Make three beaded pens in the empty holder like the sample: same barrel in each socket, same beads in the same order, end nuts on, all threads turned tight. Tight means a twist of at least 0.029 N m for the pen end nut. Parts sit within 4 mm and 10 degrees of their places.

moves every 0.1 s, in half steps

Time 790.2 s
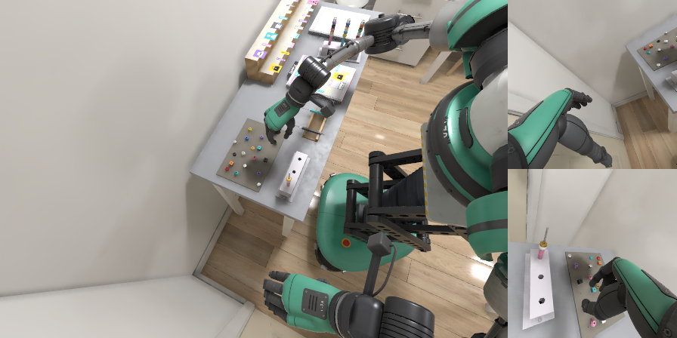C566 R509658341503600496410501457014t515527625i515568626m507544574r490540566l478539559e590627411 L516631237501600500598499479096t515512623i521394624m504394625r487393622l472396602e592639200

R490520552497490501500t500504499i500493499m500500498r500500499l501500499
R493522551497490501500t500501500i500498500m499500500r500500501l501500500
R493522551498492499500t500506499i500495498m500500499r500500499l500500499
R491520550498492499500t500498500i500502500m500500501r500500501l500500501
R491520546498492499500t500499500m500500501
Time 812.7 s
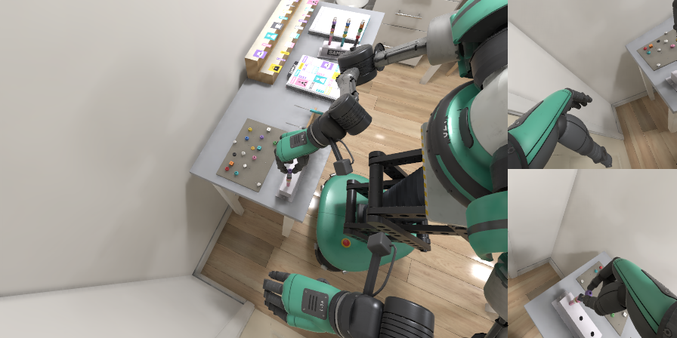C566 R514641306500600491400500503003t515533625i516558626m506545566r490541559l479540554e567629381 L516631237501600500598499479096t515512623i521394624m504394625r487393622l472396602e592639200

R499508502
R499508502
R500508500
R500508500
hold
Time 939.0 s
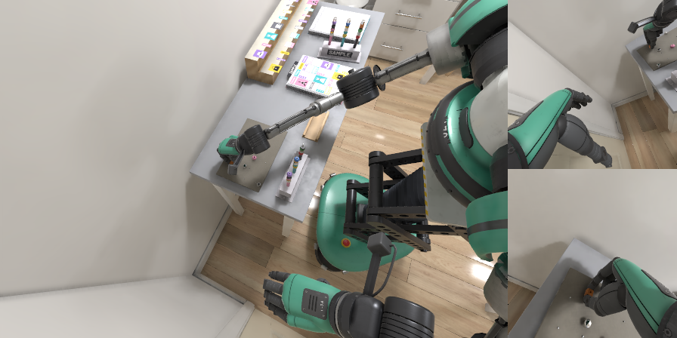C566 R467680330496600493413500549001t515535624i516558626m507543571r490540564l479540557e565633364 L516631237501600500598499479096t515512623i521394624m504394625r487393622l472396602e592639200

hold
R500498500m500500497r500500497l500500498
R500486500
R503468499
R516452500500494500500m500501498r500501499l500501499
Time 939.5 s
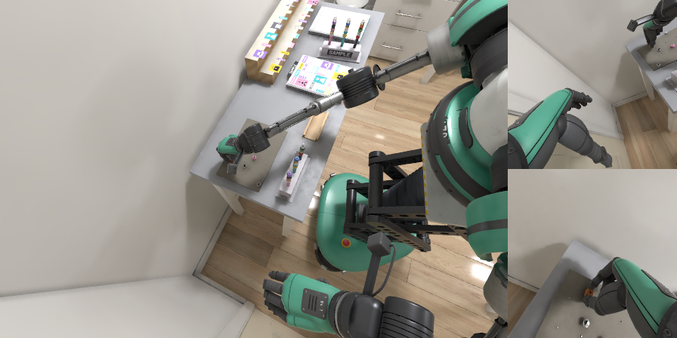C566 R467677330496600493413500549001t515534625i516558626m507544568r490540560l479540554e565632364 L515631237501600500598499479096t515512623i521394624m504394625r487393622l472396602e592639200

R535446500500490500500
R556442500500484500500
R570436500500480500500r500501499
R579432500498478499500e527514556
R583430498499476497500
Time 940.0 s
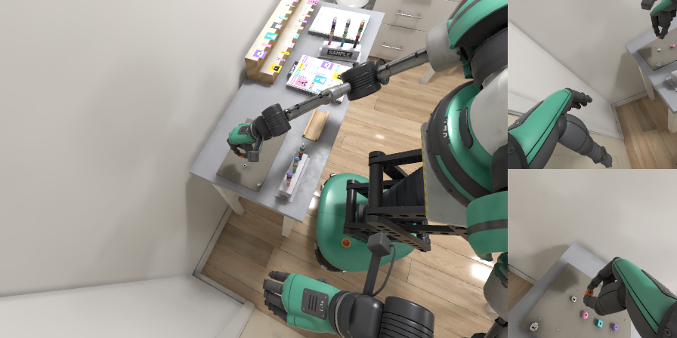C566 R481661330496600492407499537002t515534625i516558626m507545566r490541559l478541554e571637375 L516631237501600500598499479096t515512623i521394624m504394625r487393622l472396602e592639200

R583430498501476498500
R583430498501476498500
R580430499501476498500
R582434500501476498500
R587444498499478497500
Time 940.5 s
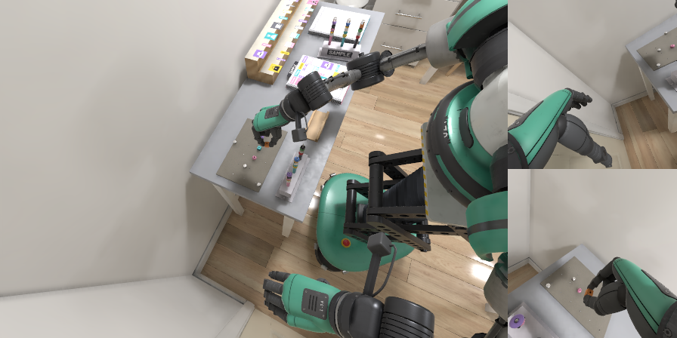C566 R501644329498600492401499517002t515534625i516558626m507545566r490541559l478541554e576638385 L516631237501600500598499479096t515512623i521394624m504394625r487393622l472396602e592639200

R590456498499482497500
R590474498501484498500e524508526
R587488498501488498500e529510526
R568502499501492498500
R545512499499494497500
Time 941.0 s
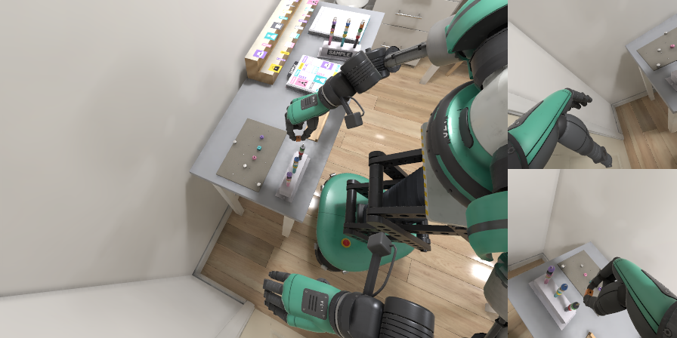C566 R523638329499600492400499505002t515534625i516558626m507545566r490541559l478541554e583640391 L516631237501600500598499479096t515512623i521394624m504394625r487393622l472396602e592639200

R520518498
R507522500
R500514500
R500506500
hold
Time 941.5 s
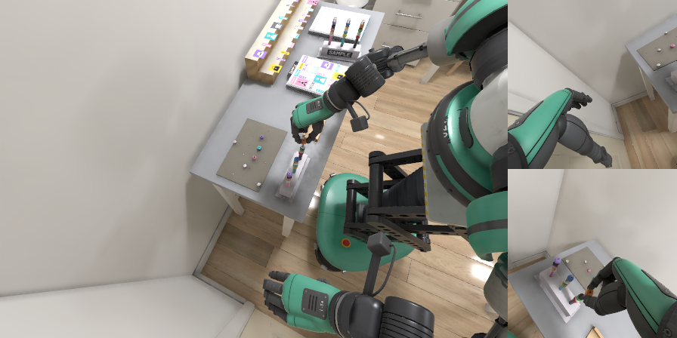C566 R525642328500600491400500503002t515534625i516558626m507545566r490541559l478541554e586641392 L516631237501600500598499479096t515512623i521394624m504394625r487393622l472396602e592639200

hold
R500502500
R501506498
R503508499
R502508501
R500508500
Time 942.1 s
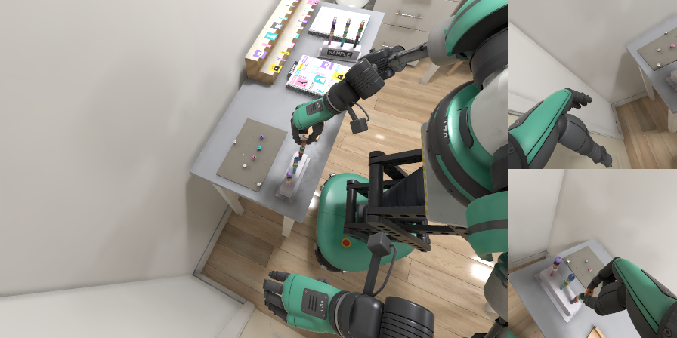C566 R526643328500600491400500503002t515534625i516558626m507545566r490541559l478541554e587642393 L516631237501600500598499479096t515512623i521394624m504394625r487393622l472396602e592639200

R500508500t502509498
R500506500
hold
hold
hold
R499510502
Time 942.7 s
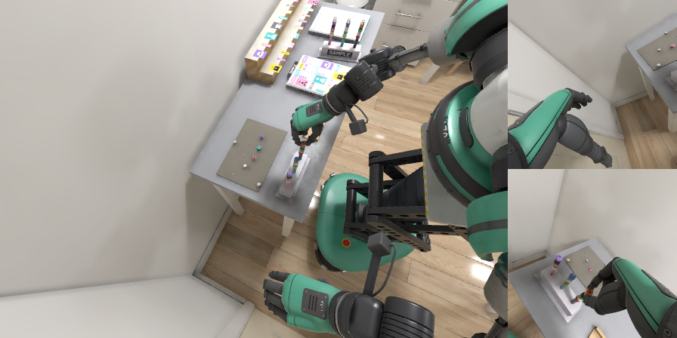C566 R526644328500600491400501503002t516535625i516558626m507545566r490541559l478541554e588642393 L516631237501600500598499479096t515512623i521394624m504394625r487393622l472396602e592639200

R499520502t501507498i501494498
R499518502t500502499i500498499
R500508500t500499500i500501500
Rt500499500i500501500
Rt500498500i500502500
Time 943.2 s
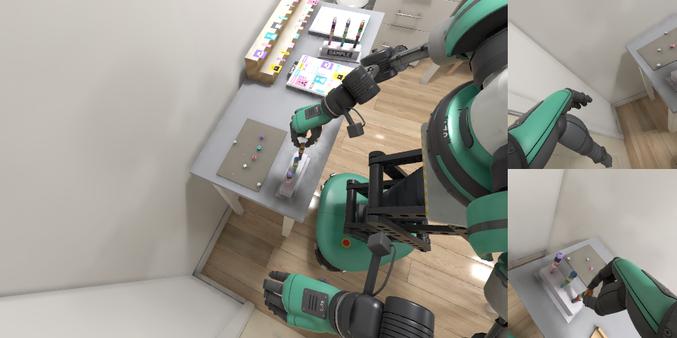C566 R525647328500600491400500503004t515533625i516559626m507545566r490541559l478541554e590643394 L516631237501600500598499479096t515512623i521394624m504394625r487393622l472396602e592639200

Rt500498500i499502500
Rt500495500i499506500m500500501r500500501l500500501
Ri499506499m500499504r500499504l500500502
R500498500t500497499i500504499
R500484500m500499504r500499504
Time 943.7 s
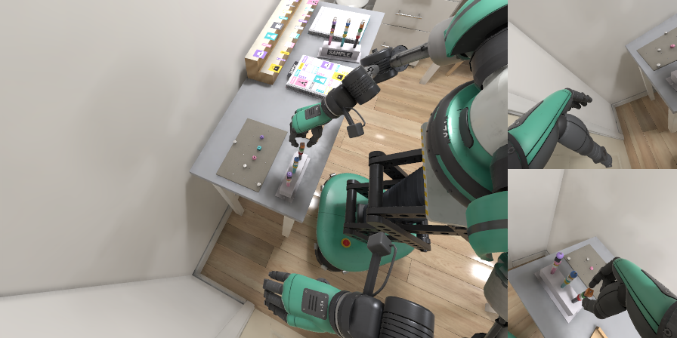C566 R525647328500600491400501503011t515528625i515565625m507544570r490540562l478541556e590643394 L516631237501600500598499479096t515512623i521394624m504394625r487393622l472396602e592639200

R497468501m500499504l500500502
R478466510501492503500r500500502
R456476520502482501500t500501500m499500502r500500502
R461490519502484501500i500499500m499501502l500500501
Rl501499502
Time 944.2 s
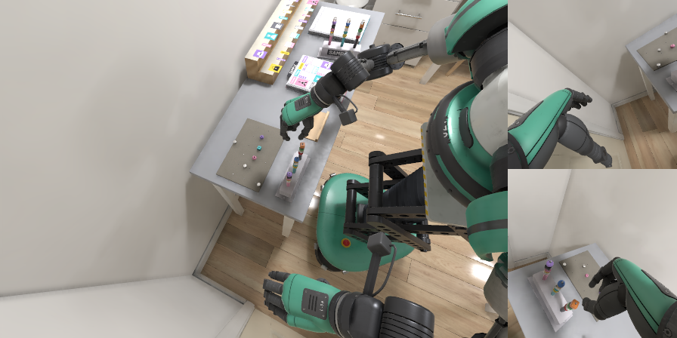C566 R519642331500600492400500494011t515529624i515565625m506543574r490540565l478540558e585640394 L515631237501600500598499479096t515512623i521394624m504394625r487393622l472396602e592639200

hold
hold
Rl500499501
hold
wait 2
R501500498
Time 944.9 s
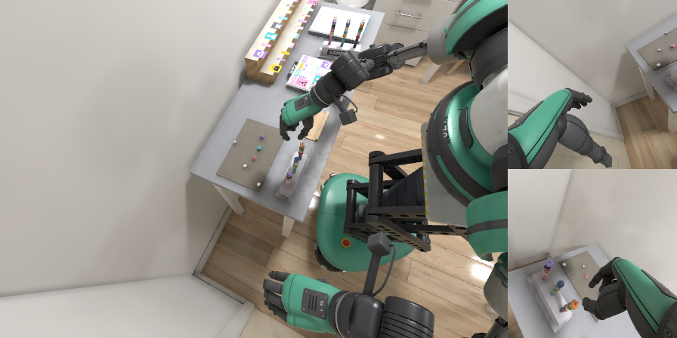C566 R519642331500600492400499494010t515529624i515565625m506544574r490540566l479539560e586640394 L515631237501600500598499479096t515512623i521394624m504394625r487393622l472396602e592639200

hold
hold
hold
Rt500496501i500505501m500500503
Rt499485503i501518503m499502518
Rt499470501i504529501m499522540
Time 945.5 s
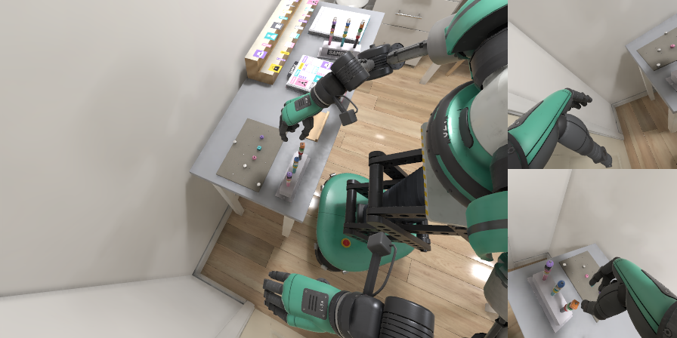C566 R519642331500600492400499494024t515521626i516576628m505543585r490540566l479539560e586640394 L516631237501600500598499479096t515512623i521394624m504394625r487393622l472396602e592639200

Rt500465498i507534498m499547546
Rt501472496i506524496m501559532
Ri505513497m501537512
Rm501522501
hold
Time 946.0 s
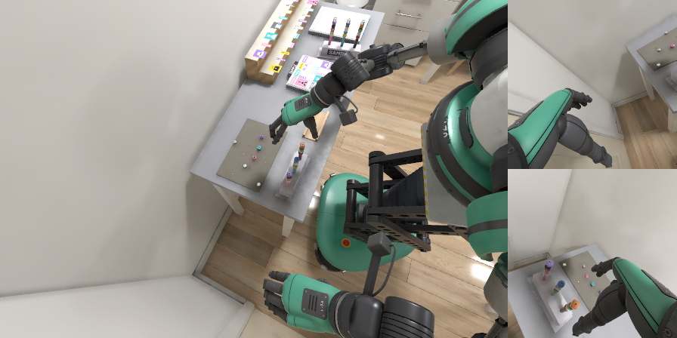C566 R519642331500600492400499494096t515488623i524604625m506602626r490540566l479539560e586640394 L516631237501600500598499479096t515512623i521394624m504394625r487393622l472396602e592639200

hold
R491504504500496500500t500510501i500495500m500493499
R482508508500494500500t500515502i500489501m500489500
R474512512502490501500t499516501i500489500m500489500
R470514515502488501500t499513500m500489500
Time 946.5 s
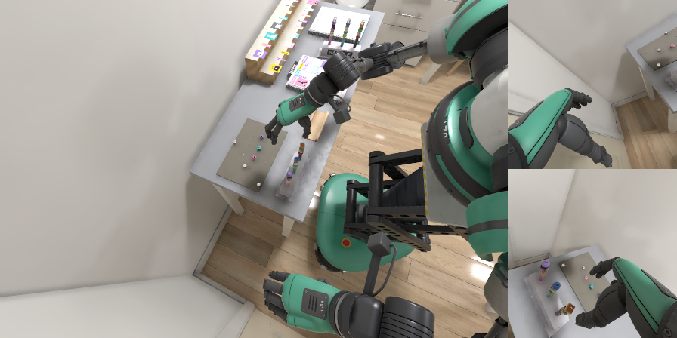C566 R515644333500600493401499489076t515503625i524592626m506594626r490540566l479539560e586639395 L516631237501600500598499479096t515512623i521394624m504394625r487393622l472396602e592639200

R464518518502486501500t500511500i500494499m500488500
R456520520502484501500t500512500i500490500m501488500
R450524521502480501500t500513500i500488500m501488500
R446524524502480501500t500511500i500489500m500488500
R446526524502480501500t500509500i500489500m500488500
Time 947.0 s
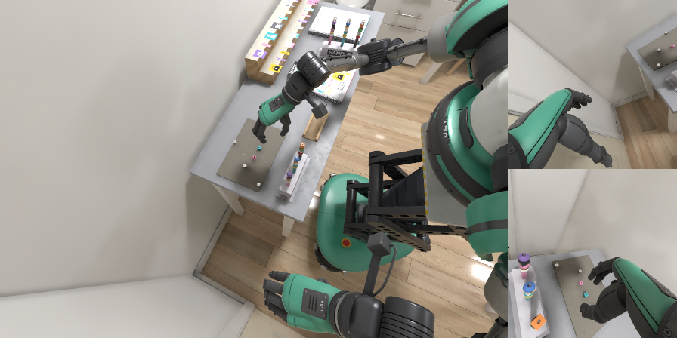C566 R503649338501600495404500473042t515520625i524578626m506576626r490540566l479539560e585637397 L516631237501600500598499479096t515512623i521394624m504394625r487393622l472396602e592639200

R446524524502480504500t500509500i500488500m500488500
R447526522502478504500t500509500i500487500m500489500
R446526524503478502500t500503500i500494500m500494500
R446524524502478501500t500504500i500494500m500496500
R446524524501480503500t500503499i500498499m500498499
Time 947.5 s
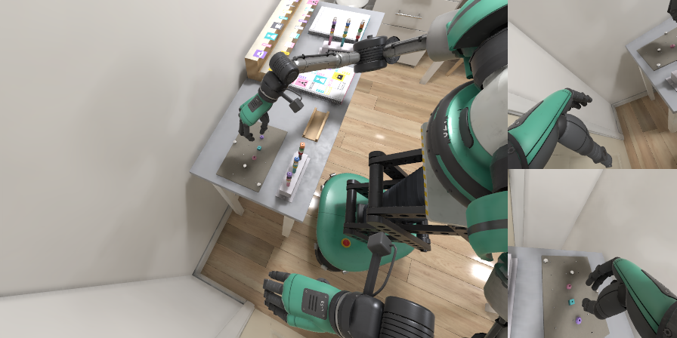C566 R489656345501600497411500455021t515528625i524565626m506564626r490540566l479539560e580634397 L516631237501600500598499479096t515512623i521394624m504394625r487393622l472396602e592639200

R446526524501480503500t501506499i500496499m500497499r500501498l500501498
R446526524503480502500t500501500i500499500m500499500r500500501l500501500
R447524522503480502500t500503499i500497500m500498499r500500499l500500499
R447524522503480502500t500499500i500500501m500501500r500500501l500500501
R450524521501480503500m500501500
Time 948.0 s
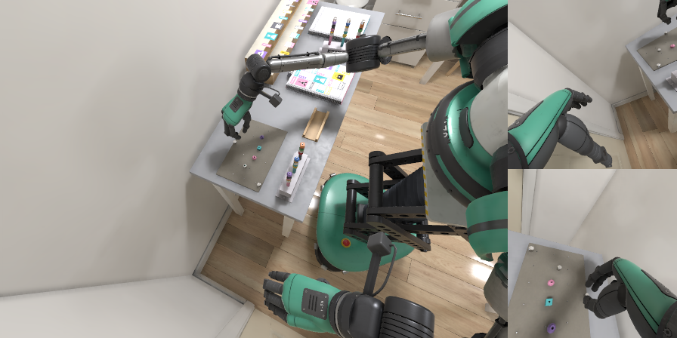C566 R476663351501600499420500440015t515532624i524562626m506562625r491540565l478539559e573629392 L516631237501600500598499479096t515512623i521394624m504394625r487393622l472396602e592639200

R457526518501482503500t500498501i500501500
R467526516501486503500
R477528512502490501500
R484526507
R490526506502498501500
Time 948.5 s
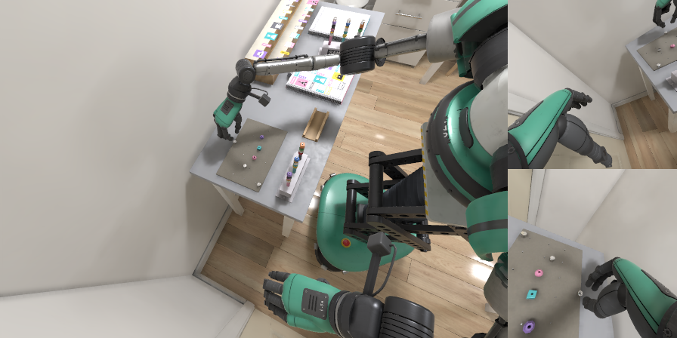C566 R469670354501600499426500432017t515531625i524562625m506563625r490540566l478539559e567626387 L516631237501600500598499479096t515512623i521394624m504394625r487393622l472396602e592639200

R495526501
R499524502
R500514500
hold
R500500500
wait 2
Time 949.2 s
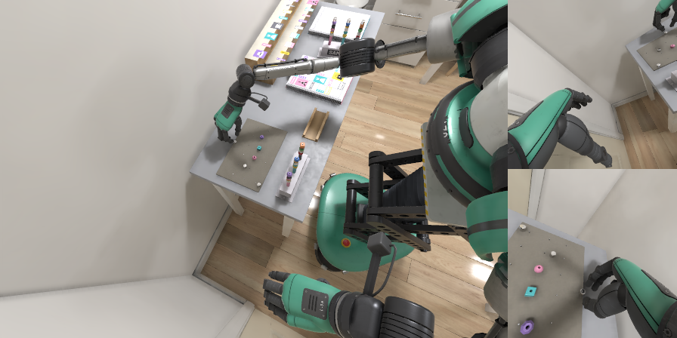C566 R468674354500600500427500432017t515531625i524562625m506563625r490540566l478539559e566626386 L516631237501600500598499479096t515512623i521394624m504394625r487393622l472396602e592639200

R503506495
R503512490
R503518490
R501520494
R502520497
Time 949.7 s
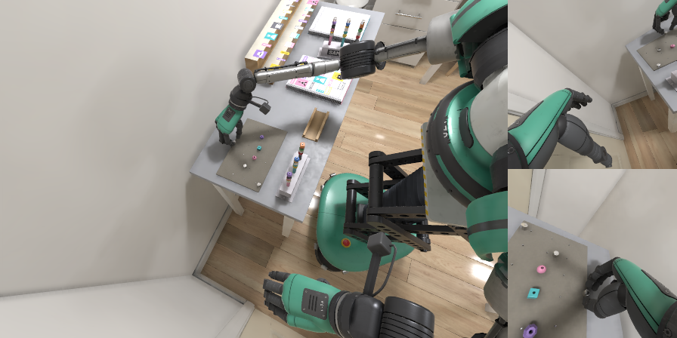C566 R469678353500600500427500432017t515531625i524562625m506563625r490540566l478539559e567628385 L516631237501600500598499479096t515512623i521394624m504394625r487393622l472396602e592639200

R501516498t500504500i500497500m500498500
R500510500t500506500i500495500m500496500
R500508500t500506500m500496500
Rt500506500i500495500m500495500
Rt500506499i500495500m500495500
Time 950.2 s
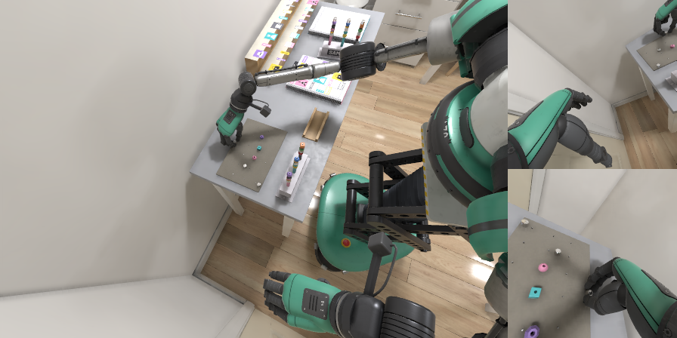C566 R469680352500600500427500432008t515535625i524558625m506558625r490540566l478539559e567628384 L516631237501600500598499479096t515512623i521394624m504394625r487393622l472396602e592639200

Rt500507499i500495500m500495500
Rt500502499i500494500m500501500
Rt500507498i499499499m500498499
Rt501511496i499498498m499496497r500500498l501500498
Rt501512496r500500497
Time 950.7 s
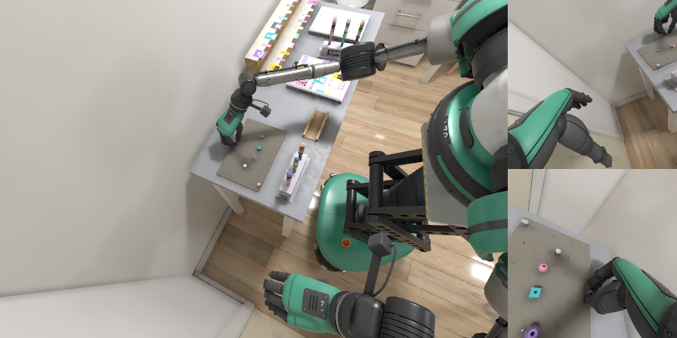C566 R469680352500600500427500432004t515536625i523554625m506557625r490540565l479539559e567628384 L516631237501600500598499479096t515512623i521394624m504394625r487393622l472396602e592639200

Rm500495498l501500497
R500500500t500510497i499497499r500500497
R500488500r499500497l500500498
R502472501500498500500i499496499l500500498
R507462500500490500500t500508498r500500497l500500498
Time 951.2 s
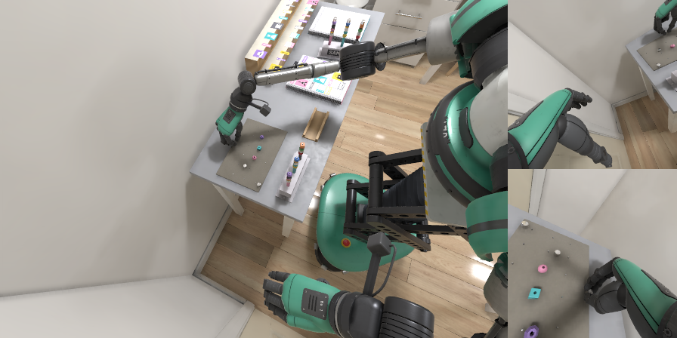C566 R469678352500600500427500432003t516538624i524555625m507558626r490540561l479540555e567628385 L515631237501600500598499479096t515512623i521394624m504394625r487393622l472396602e592639200

R515462495500482500500
R521468492500472500500m499494497r500501497l500501498
R525470489500466500500
R528472489500462500500
R529472487500462500500t500509497i499497499r500501498l500501498
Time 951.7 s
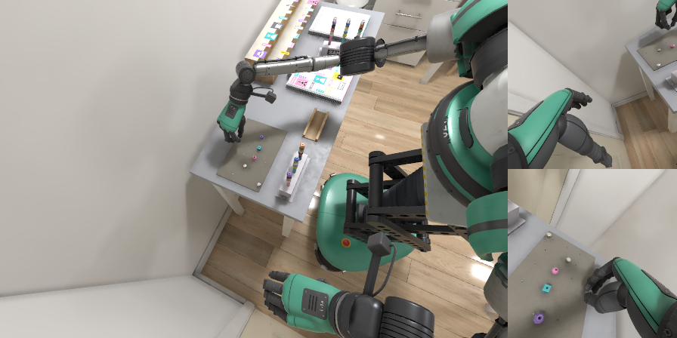C566 R474669350500600500446500416003t515538625i524554625m506557625r490541558l478541553e566626387 L515631237501600500598499479096t515512623i521394624m504394625r487393622l472396602e592639200

R530474488500462500500
R530474488500462500500
R529474490500462500500r499502499
R528472489500462500500
R529474487501462498500
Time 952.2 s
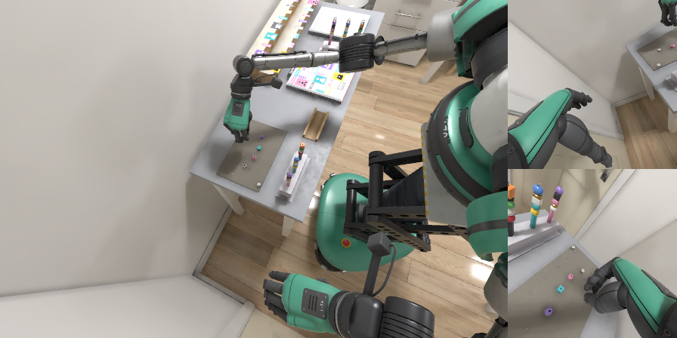C566 R482663347499600500477500403003t516538625i523554625m506557625r490543556l478542551e565623387 L516631237501600500598499479096t515512623i521394624m504394625r487393622l472396602e592639200

R529472487499462497500
R530474488499462497500e487480499
R529474490500462500500
R529474490500460500500
R528472489500462500500
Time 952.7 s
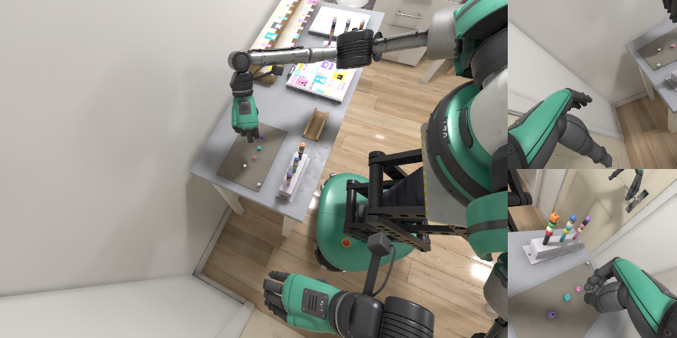C566 R489656344499600500511500401003t516538625i523554625m506557625r489543556l478542551e562619386 L516631237501600500598499479096t515512623i521394624m504394625r487393622l472396602e592639200

R529472487501462498500
R529474487501462498500t499509497
R529474487500462500500
R530474488500462500500e490480497
R530472488500462500500e490474501
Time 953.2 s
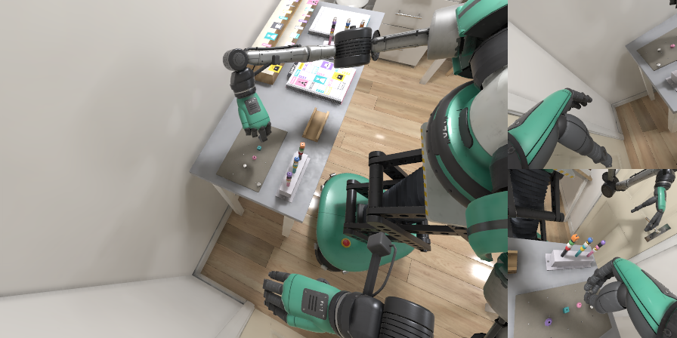C566 R496649341500600500543500410003t515538625i523554625m506557625r489543556l478542551e560616384 L515631237501600500598499479096t515512623i521394624m504394625r487393622l472396602e592639200

R529472490500462500500e487470502
R529474490501462498500e487472502
R529474487501462498500e487470502
R529474487500462500500e490472501
R533474487500462500500e492472502
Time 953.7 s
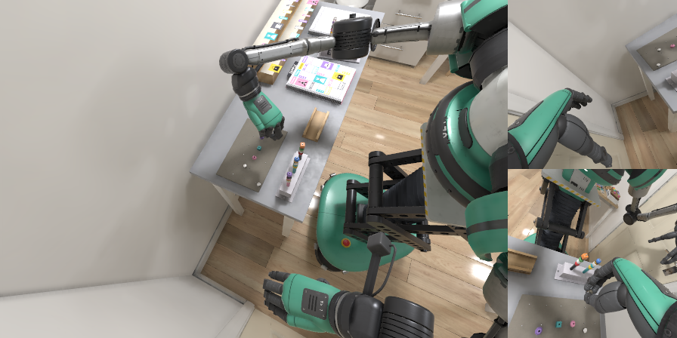C566 R504642338500600500571500430003t515538625i523554625m506557625r489543556l478542551e557608385 L515631237501600500598499479096t515512623i521394624m504394625r487393622l472396602e591639200

R537476485500462500500e493474503
R540482484501462498500e495476504
R546484481501462498500e497480505
R552488480500462500500e499480509
R559492475498462499500e502478513
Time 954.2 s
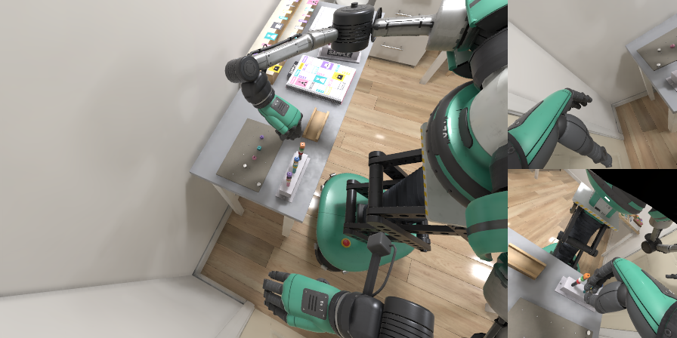C566 R514638333499600500590501457003t515538625i523554625m506557625r489543556l478542551e556602387 L515631237501600500598499479096t515512623i521394624m504394625r487393622l472396602e592639200

R562498474498464499500e499474513
R553504478501470498500e498476508
R539508486501480498500e499478506
R521514492500490500500e500484504
R508520498498496499500t499508498e500492504
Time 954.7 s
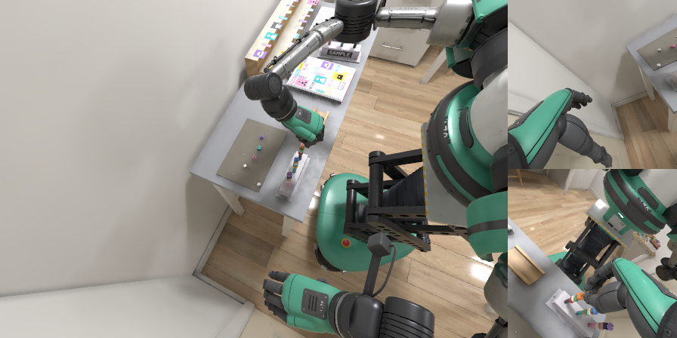C566 R526639328499600500598501479003t515538625i523554625m506557625r489543556l478542551e556597389 L515631237501600500598499479096t515512623i521394624m504394625r487393622l472396602e592639200

hold
hold
R498498499
R500500500
hold
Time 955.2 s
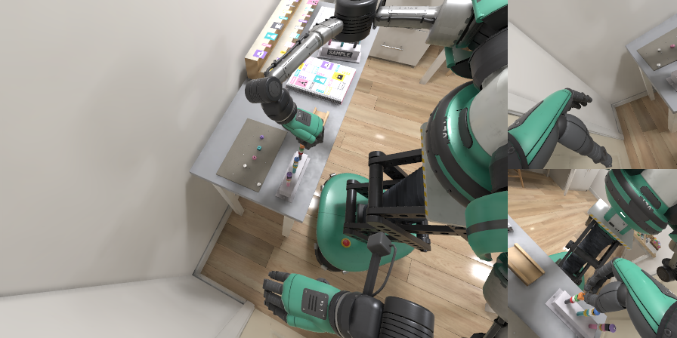C566 R526641328500600500598500479003t514538625i523553625m506557625r489543556l478542551e556597389 L515631237501600500598499479096t515512623i521394624m504394625r487393622l472396602e591639200

R496500502
R492502505e498488499
R493504503e498482499
R497506501e499484502
R501508498e499490502
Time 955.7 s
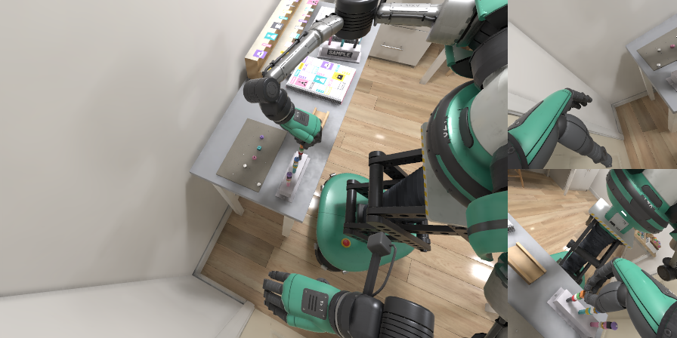C566 R525642329500600499598500479003t514538625i523553625m506557625r489543556l478542551e556594389 L515631237501600500598499479096t515512623i521394624m504394625r487393622l472396602e592639200

R502508501e499490502
R500504500e500488500
R500504500e500488500
R500502500
hold
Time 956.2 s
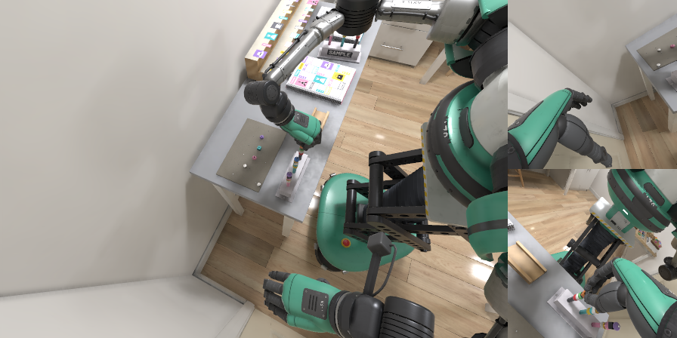C566 R525643329500600500598500479003t514538625i523553625m506557625r489543556l478542551e556592390 L516631237501600500598499479096t515512623i521394624m504394625r487393622l472396602e592639200

hold
R500502500
R500504500
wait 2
R500498500
R500494500
R500492500
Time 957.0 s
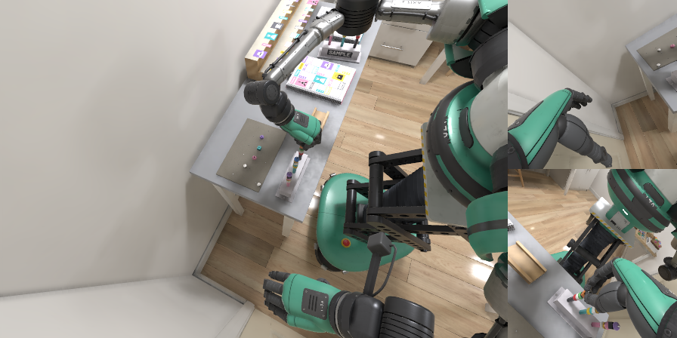C566 R525643329500600500598500479003t514538625i523553625m506557625r489543556l478542551e556592390 L516631237501600500598499479096t515512623i521394624m504394625r487393622l472396602e592639200

R502490501
R502492501
Rt500509497
hold
hold
R501508498t501510497m500493498
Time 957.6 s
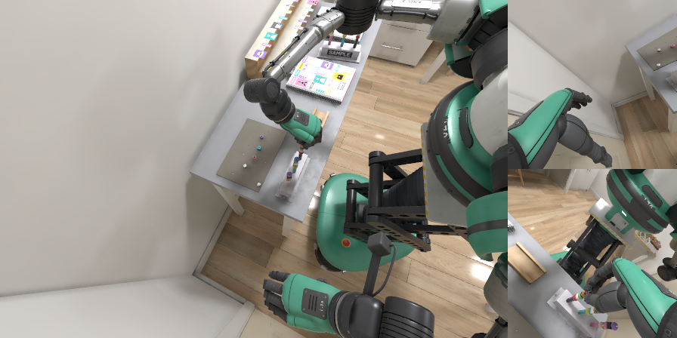C566 R525642329500600499598500479003t514538625i523553625m506557625r489543556l478542551e556591390 L515631237501600500598499479096t515512623i521394624m504394625r487393622l472396602e592639200

R500514496502504501500m500493497
R500512496500526500500
R501504498500552500500
R501502503500582500500e536502565
R501502503500604500500
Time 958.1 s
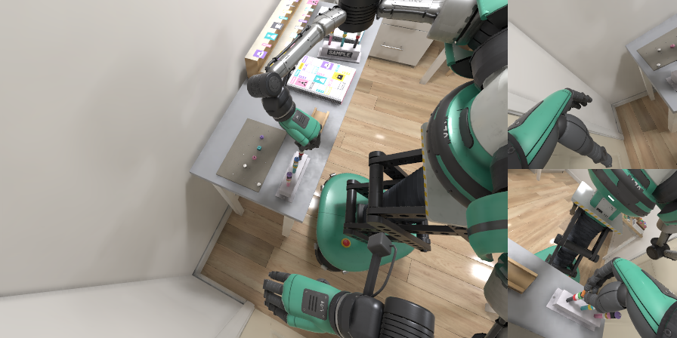C566 R525643328500600500586500449002t515538625i523553625m506557625r489543556l478542551e559593396 L516631237501600500598499479096t515512623i521394624m504394625r487393622l472396602e592639200

R501502503498616499500
R503502502498618499500e571494589
R503502502498620499500
R502502501498618499500
R502502501497608501500
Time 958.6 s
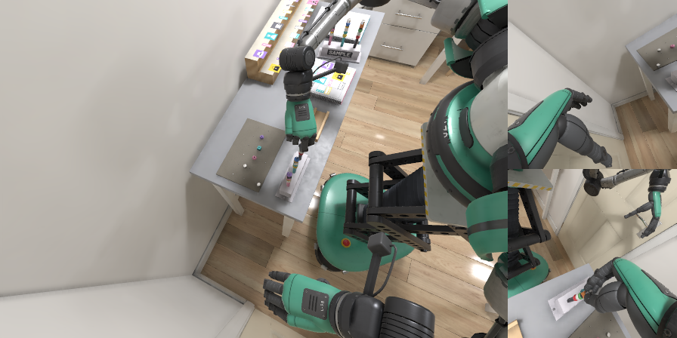C566 R525643328500600501502501400002t515538625i523553625m506557625r489543556l478542551e575590416 L516631237501600500598499479096t515512623i521394624m504394625r487393622l472396602e592639200

R503502499497598501500e544468535
R503502499500592500500
R504502500500590500500e515486509
R503504499500590500500
R503504499500596500500
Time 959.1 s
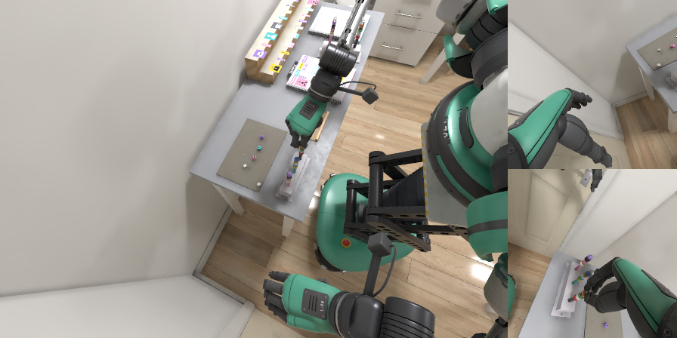C566 R526643328500600500428501430003t515538625i523553625m506557625r489543556l478542551e582586420 L516631237501600500598499479096t515512623i521394624m504394625r487393622l472396602e592639200

R501504498500604500500
R501504498500610500500
R498504499500616500500e426508433
R500504500500618500500
R500504500502618501500e421510402
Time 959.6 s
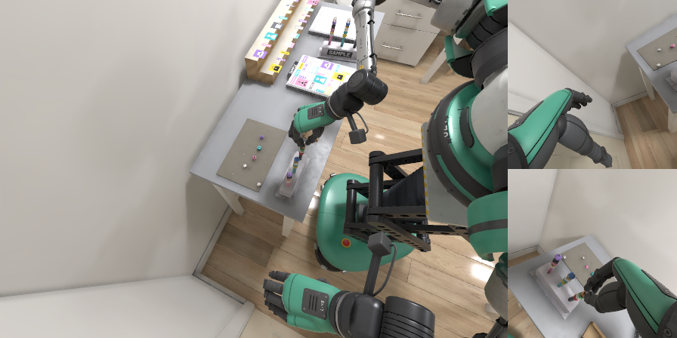C566 R526643328500600499402500518003t515538625i523553625m506557625r489543556l478542551e567588408 L516631237501600500598499479096t515512623i521394624m504394625r487393622l472396602e592639200

R501504498503606499500e433490409
R500504500503586499500e451462422
R500504500501556498500e472460449
R502504501501526498500
hold
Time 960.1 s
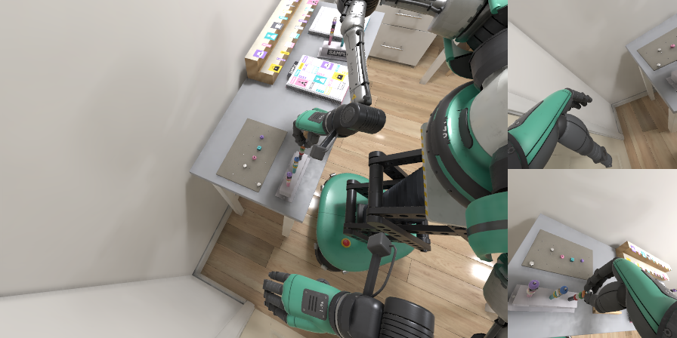C566 R526643328500600500431500573003t515538625i523553625m506557625r489543556l478542551e557582392 L516631237501600500598499479096t515512623i521394624m504394625r487393622l472396602e591639200

R501504503
hold
R500504500500502500500t500507498i500499500m500496499
R499504502500506500500t500502500m500499500e498492492
R499504502500502500500t500499500i500501500m500501500e499488497
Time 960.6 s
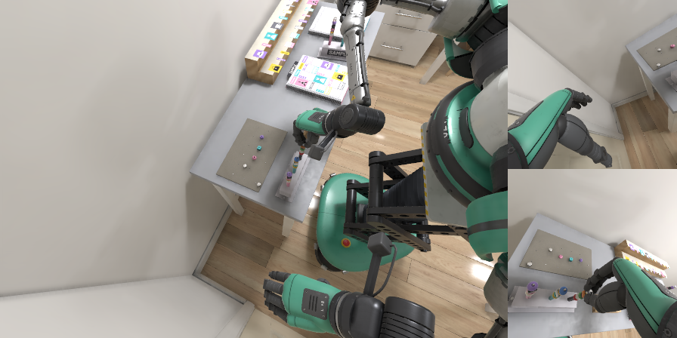C566 R526643328500600500433500574004t514537625i524553625m506557625r489543556l478542551e557582392 L516631237501600500598499479096t515512623i521394624m504394625r487393622l472396602e592639200

R499504502500476500500t500499500i500502500m500502500e510484515
R502504501500444500500t500498500i500503500m500502500
R501500503500412500500t500498500i500503500m500502500
R503500502500392500500t500493499i500507500m500506500r500499502l500500501e560486587
R503498502500384500500t500495499r501496504l500499504
